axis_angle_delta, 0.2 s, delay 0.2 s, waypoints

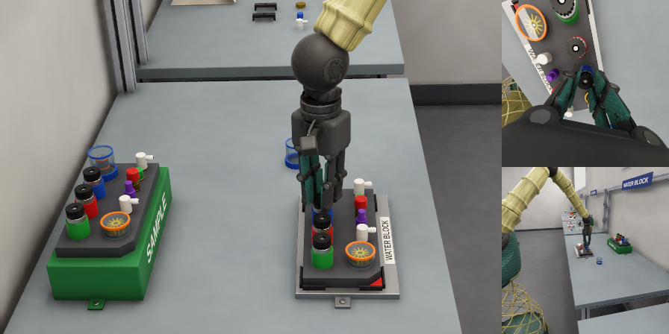R 772 -73 955, 0 1 -100, 52 -85 -1, 23. Camera 1276 918 1684, -31 -80 -52, -92 39 -5

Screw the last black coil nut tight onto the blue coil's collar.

position: 0.1 -0.3 -0.2; rotation: -0.03 0.01 -1.00 14.5; gripper: 1.7
